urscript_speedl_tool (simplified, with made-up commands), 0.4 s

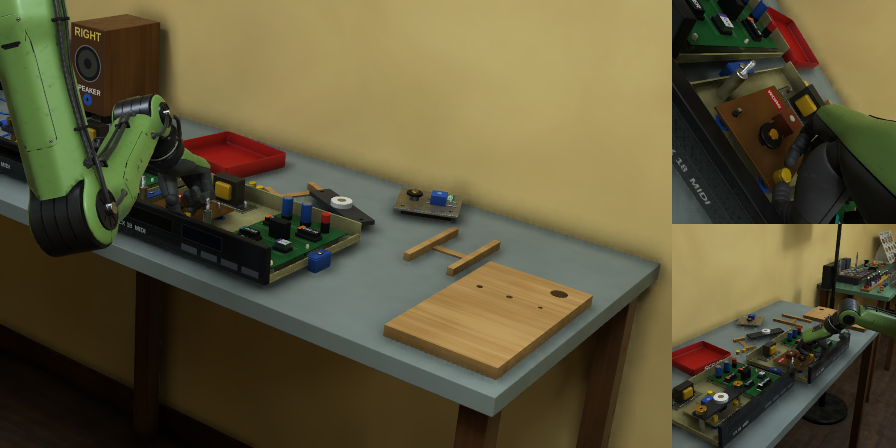R -178 662 1649, 24 97 -5, 30 -3 95, 8, tips 18 30 107, 18 64 108, 7 43 74, -10 40 66. Base. Camera 682, 3 37 93, 100 -8 0

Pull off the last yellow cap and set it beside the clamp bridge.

speedl(in_tool([0.002, 0.000, 0.009, 0.00, 0.00, -0.01]), a=5)
rq_move(231)
set_thumb([0.000, 0.001, -0.002])
set_index([0.000, 0.000, 0.000])
set_middle([0.000, 0.000, 0.000])
set_ring([0.000, 0.000, 0.003])
set_base([0.000, 0.000, 0.000])
